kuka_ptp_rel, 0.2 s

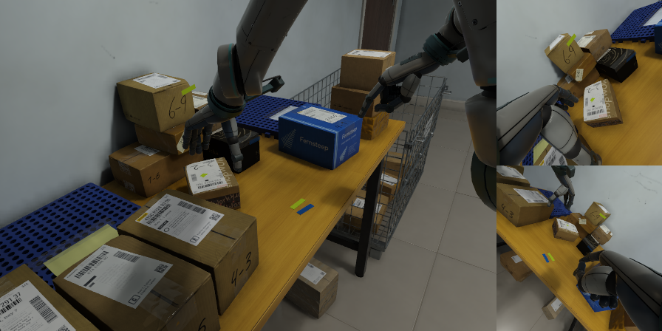R joints 129 6 53 88 -29 -35 -2, 520 147 213, 0 0 -100, 43 90 0, 0, tips 33 78 94, 29 110 116, 5 29 74, -8 26 69, -19 29 64. L joints 162 17 -37 114 -34 -6 37, 459 518 176, 0 0 -100, -75 -66 -1, 93, tips 15 10 122, 21 -104 119, 4 -105 123, -13 -105 120, -28 -102 98. Torso joints 747. Camera -142 445 496, 87 2 -50, -1 -100 -6

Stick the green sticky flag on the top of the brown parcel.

END
